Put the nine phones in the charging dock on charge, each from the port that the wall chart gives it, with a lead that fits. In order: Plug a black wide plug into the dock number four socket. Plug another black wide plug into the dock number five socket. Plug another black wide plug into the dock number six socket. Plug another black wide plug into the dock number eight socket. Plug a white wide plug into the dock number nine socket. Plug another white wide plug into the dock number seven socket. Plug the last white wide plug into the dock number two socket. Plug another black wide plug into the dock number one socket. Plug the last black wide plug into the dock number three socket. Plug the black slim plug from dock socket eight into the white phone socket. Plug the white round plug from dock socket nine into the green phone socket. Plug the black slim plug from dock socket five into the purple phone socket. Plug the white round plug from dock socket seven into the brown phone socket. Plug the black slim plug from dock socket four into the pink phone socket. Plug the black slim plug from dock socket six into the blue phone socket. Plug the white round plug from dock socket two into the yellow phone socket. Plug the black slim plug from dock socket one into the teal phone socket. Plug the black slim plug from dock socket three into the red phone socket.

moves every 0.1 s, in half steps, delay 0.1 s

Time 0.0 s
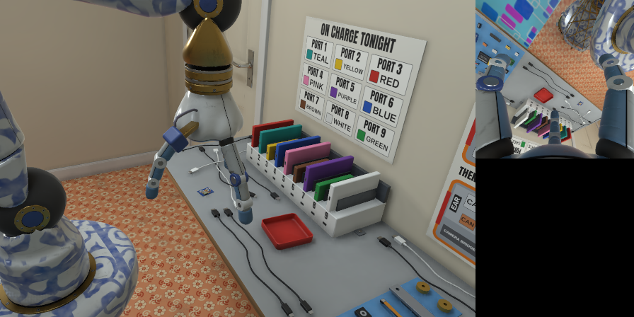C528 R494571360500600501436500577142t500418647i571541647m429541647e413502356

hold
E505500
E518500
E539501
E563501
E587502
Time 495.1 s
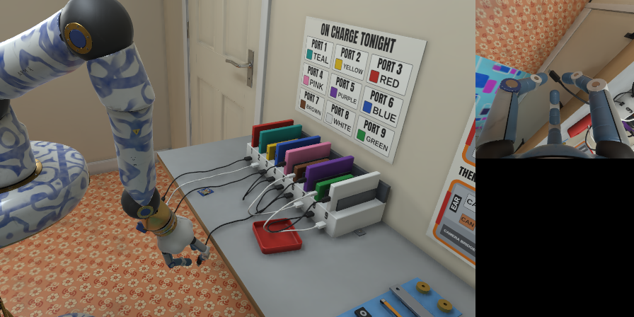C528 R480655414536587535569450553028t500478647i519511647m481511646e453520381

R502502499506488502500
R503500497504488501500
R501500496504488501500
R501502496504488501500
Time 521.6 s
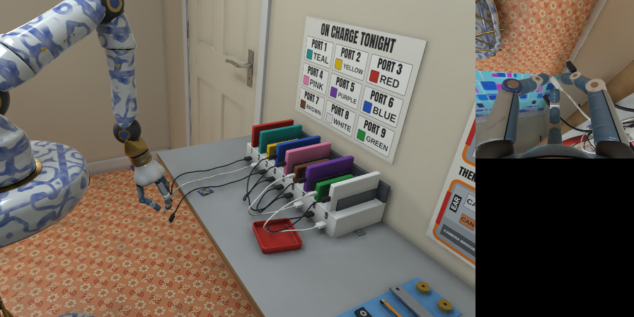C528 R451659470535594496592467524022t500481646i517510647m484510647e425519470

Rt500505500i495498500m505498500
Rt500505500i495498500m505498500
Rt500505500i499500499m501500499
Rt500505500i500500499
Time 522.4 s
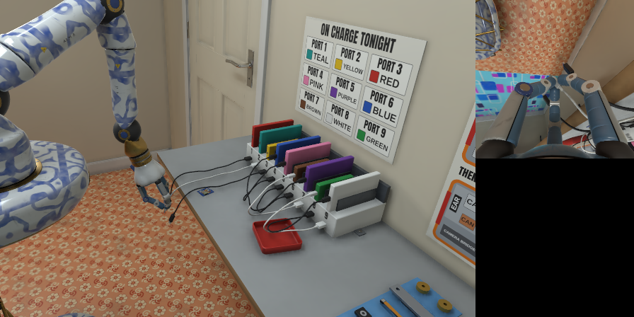C528 R451659470535594496592467524007t500494647i513507647m488507647e425519470

Rt500502499i497499499m503498499
Rt500505497i491496496m509495496
Rt500508495i487493494m513493493
Rt500509495i486493493m514493493
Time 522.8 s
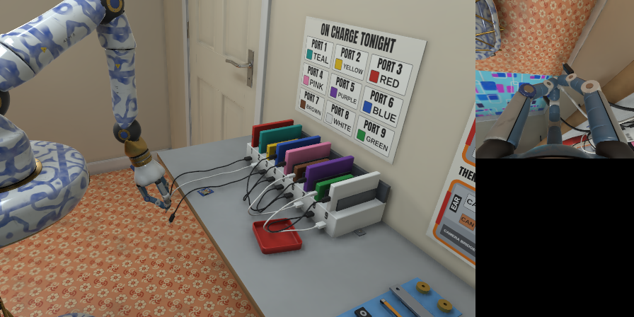C528 R451659470535594496592467524003t500498646i512506646m489506647e425519470

Ri487493493m513494493
hold
hold
R501490498499494504500
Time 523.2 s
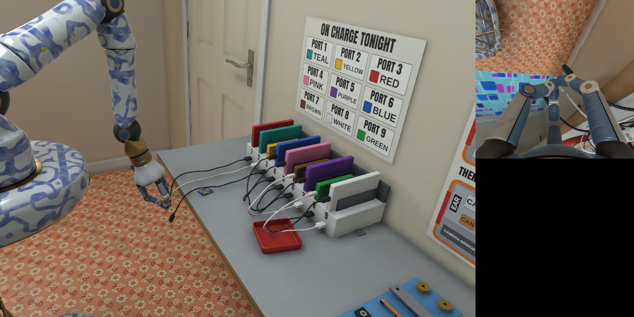C528 R451659470535594496592467524000t500500645i510506646m492503645e425519470

R502478499498488508500
R503468497499482512500
R502460494498476514500
R502454492499472518500
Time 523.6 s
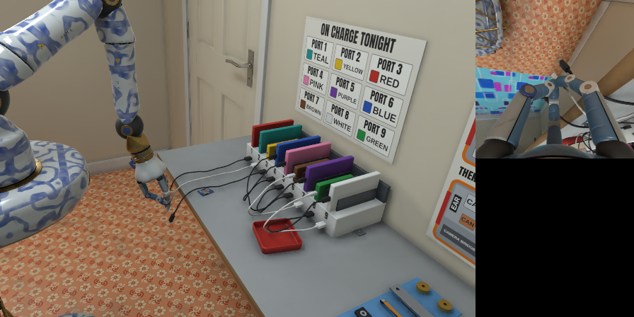C528 R451656470531595497591471529000t500500645i509506646m491503646e424514468

R504450493499470520500
R503448495499468520500t500506496
R505446495499468520500t500500499i496498498m504500498
R508448494497468520500t500499500i498499499m503501499
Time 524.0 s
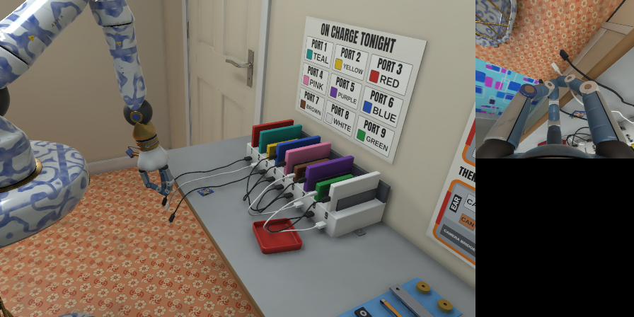C528 R451645468517598502585484551000t500500645i509506646m490504646e423504459

R510450494495466517500
R511452497492466514500t500500499
R513456497491466512500
R517458498492464508500
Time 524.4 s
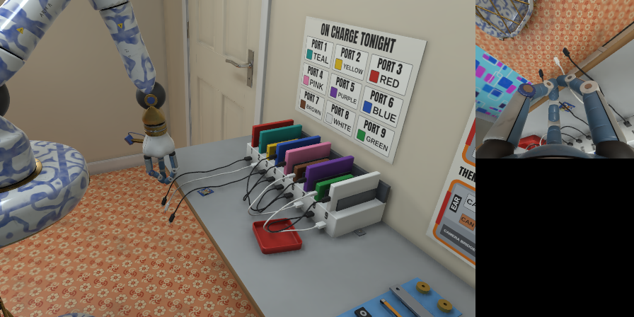C528 R452634468504600502571496570001t500498645i510506646m489504646e420497454

R519460499490464506500
R519462499488464505500
R519462499488464505500t500497502i500501501m501502501
R519462499490464506500i497499501m503501501
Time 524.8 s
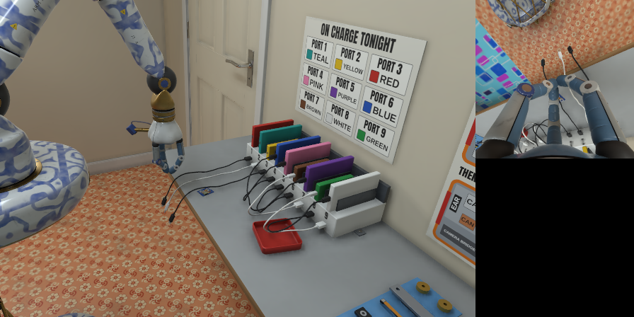C528 R456625467500600496550504587001t500498645i510506646m489504646e416494453

R519462499490464506500
R519464499491464504500t500499500i495498499m505498499
R519464499489464503500i494497499m505498499e489496501
R518468501489464503500t500502498i495498497m504498497e488498505
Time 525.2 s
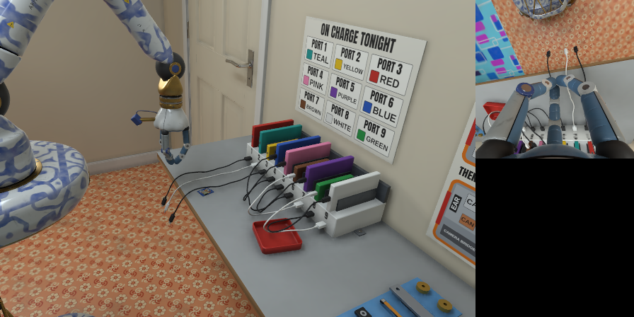C528 R460617467498599489524512596002t500495647i509505648m490505648e415492451

R520472503489462501500t500503498i495497497m505498497
R522480504488464499500t500504498
R522484504488464497500
R521490506489464495500
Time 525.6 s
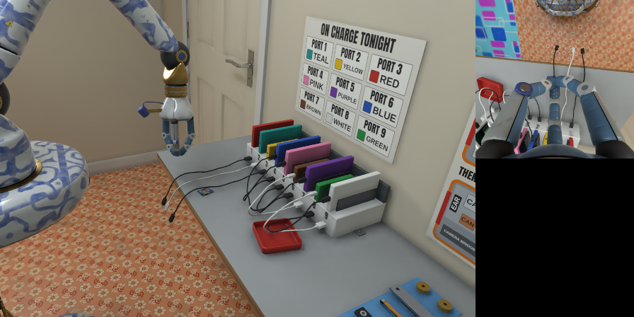C528 R464611467501598481498519598000t500495646i508504647m492505647e413492452

R523492506487464494500
R523492506487464493500t500503499
R521494506489464493500
R521492506489464493500i496498497
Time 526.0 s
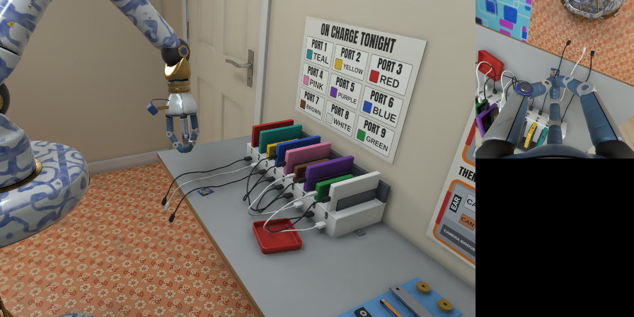C528 R469610468511596474473528592000t500495646i508504647m492505647e412493454

R523492506489464495500t500502498
R523492506487464494500
R521494506489468493500
R512496503493480494500
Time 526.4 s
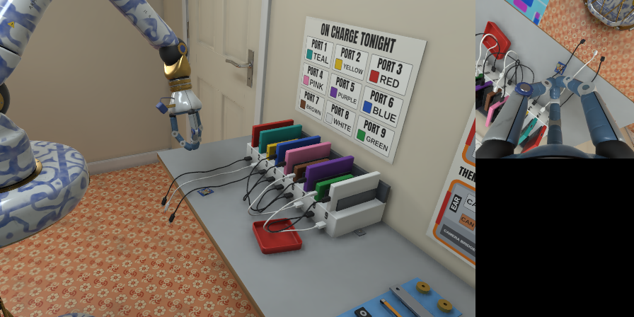C528 R475608469522593471451536579000t500495646i508505646m492505647e411493456

R504498501
R500500500500498500500
Ri496498498
hold
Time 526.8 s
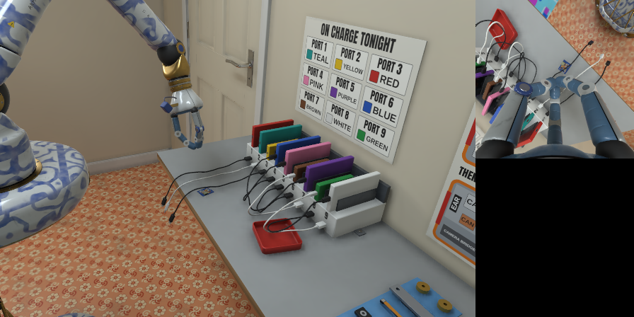C528 R476608470527592471445540573000t500495645i508505646m492505647e410493456

R502498501500498500500
R510496503497486497500
R518494503491472496500
R521494506489466493500
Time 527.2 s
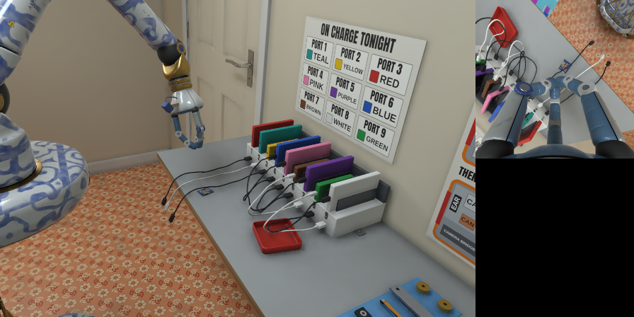C528 R477607470529591471442541570000t500495645i508505646m492505647e410493456

R523494506489464493500
R523494506490464491500
R523496506490464489500
R525498509493464488500
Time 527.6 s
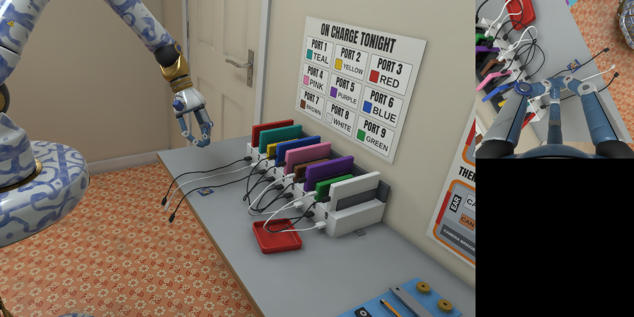C528 R482606471540587473428549550000t500495645i508505646m492505647e409493457

R524498511495464486500t500502499
R525498509496464484500e473508524
R527500509496464484500e468514533
R526502511498466485500e465522540
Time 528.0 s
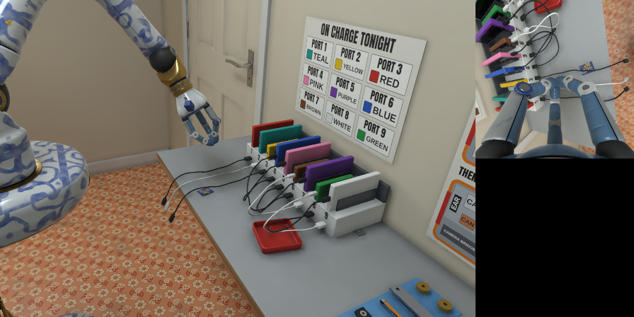C528 R488606473554582482423557528000t500495645i508505646m492505647e405494460

R526504511498466485500m503498498
R527508509498466485500
R528512510498464485500
R530516512498464485500i497499498
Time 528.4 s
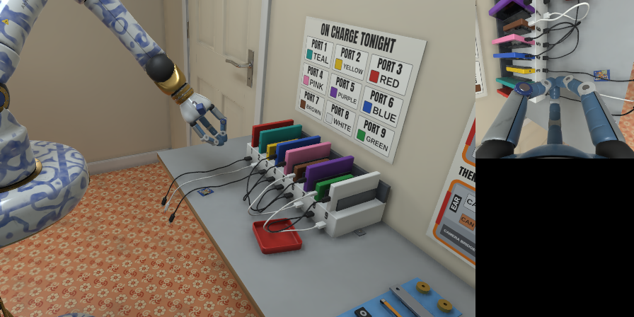C528 R494607476565576496425565507000t500495646i508505646m492505647e397501470

R533518515498464483500
R537524516499464481500
R539530517501464482500
R540536515500466484500
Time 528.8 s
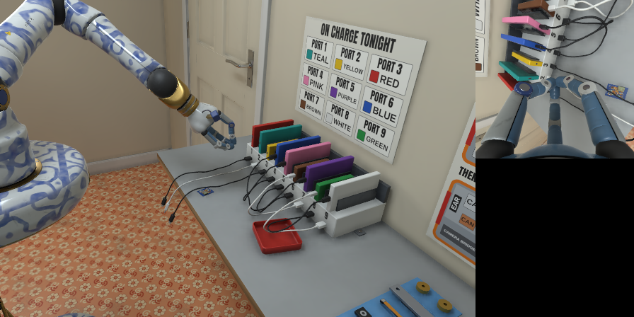C528 R501611479572569512432573488000t500495645i508505646m492505646e388527487

R538538512502466484500
R538534512502470486500
R538528512501476488500i496498498
R538522514502484492500
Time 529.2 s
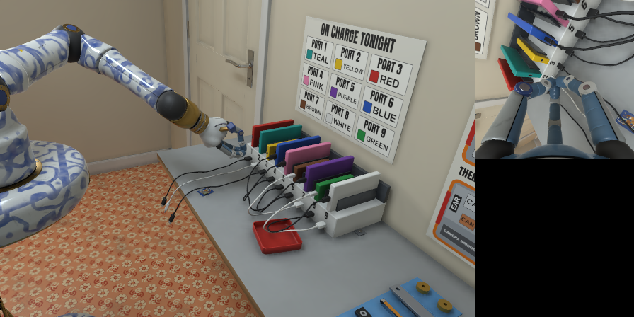C528 R509618482573561530445579473000t500495645i508505646m492505646e393549492

R539514517502492494500
R541508517
R537506516
R524502511
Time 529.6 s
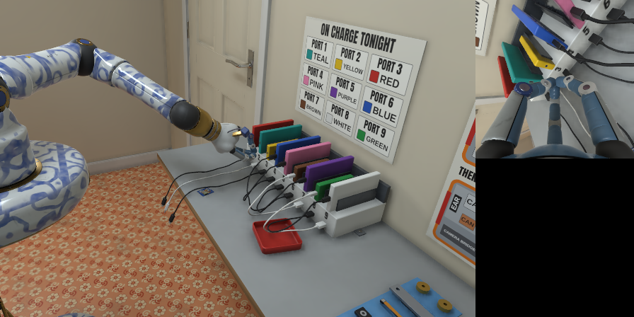C528 R517621486573558535450581469000t500495645i508505646m492505646e400556491

hold
hold
hold
hold
